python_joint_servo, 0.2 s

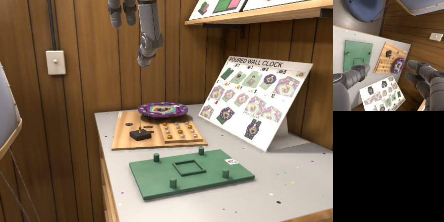R joints 64 78 -20 132 -84 47 59, 477 -305 343, 4 69 -73, -20 72 67, 84, tips 0 -54 177, 15 53 178, -15 52 178. Torso joints 557. Camera 385 -804 337, 29 92 -27, 95 -30 0
arm.servo_j([1.121, 1.357, -0.350, 2.305, -1.461, 0.820, 1.038])
arm.gripper.move(0.084)
arm.move_thumb(0.000, -0.054, 0.177)
arm.move_index(0.015, 0.053, 0.178)
arm.move_middle(-0.015, 0.052, 0.178)
torso.move(0.557)

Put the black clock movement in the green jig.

arm.servo_j([1.255, 1.345, -0.480, 2.316, -1.468, 0.807, 1.050])
torso.move(0.556)
